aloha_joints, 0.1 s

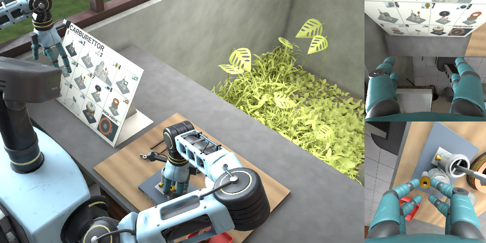R joints 119 39 -122 120 104 -69 47, 391 -123 104, 0 0 -100, 90 43 0, 18, tips 19 -17 131, 19 17 131, -19 14 130, -19 -14 130. L joints 11 106 9 106 -69 104 -72, 371 432 274, 0 0 -100, 0 -100 0, 112, tips 19 66 131, 19 -66 131, -19 -66 131, -19 66 131. Torso joints 641. Base. Camera -143 -593 1054, 55 48 -69, 69 -73 4
[0.191, 1.851, 0.149, 1.850, -1.199, 1.814, -1.251, 1.00, 0.019, 0.066, 0.131, 0.019, -0.066, 0.131, -0.019, -0.066, 0.131, -0.019, 0.066, 0.131, 2.083, 0.676, -2.122, 2.100, 1.819, -1.202, 0.821, 0.16, 0.019, -0.017, 0.131, 0.019, 0.017, 0.131, -0.019, 0.014, 0.130, -0.019, -0.014, 0.130, 0.641, 0.000, 0.000, 0.000]

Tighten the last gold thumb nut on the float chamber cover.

[0.193, 1.851, 0.149, 1.850, -1.199, 1.815, -1.251, 1.00, 0.019, 0.066, 0.131, 0.019, -0.066, 0.131, -0.019, -0.066, 0.131, -0.019, 0.066, 0.131, 2.149, 0.670, -2.181, 2.153, 1.840, -1.155, 1.449, 0.01, 0.018, -0.006, 0.126, 0.019, -0.002, 0.123, -0.019, -0.001, 0.123, -0.019, 0.001, 0.124, 0.640, 0.000, 0.000, 0.000]
